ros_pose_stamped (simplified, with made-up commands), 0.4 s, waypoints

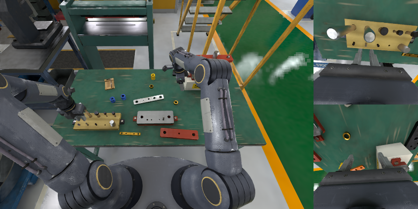R 636 -166 118, -2 -26 -97, 100 -8 0, 76. L 388 422 108, 0 0 -100, 1 -100 0, 22. Base. Head 0 56. Camera 45 1 764, 56 0 -83, 0 -100 0
right_pose: {position: {x: 0.6363, y: -0.1657, z: 0.1184}, orientation: {x: 0.729, y: 0.672, z: -0.097, w: 0.089}}
right_gripper: {position: 0.0760}
left_pose: {position: {x: 0.3875, y: 0.4217, z: 0.1084}, orientation: {x: -1.000, y: -0.003, z: 0.000, w: 0.000}}
left_gripper: {position: 0.0220}
base: {forward: 0.0000, left: 0.0000, turn_left: 0.000}
head: {pan: 0.000, tilt: 0.979}

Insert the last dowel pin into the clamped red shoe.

left_pose: {position: {x: 0.3884, y: 0.4199, z: 0.0433}, orientation: {x: -1.000, y: -0.003, z: 0.000, w: 0.000}}
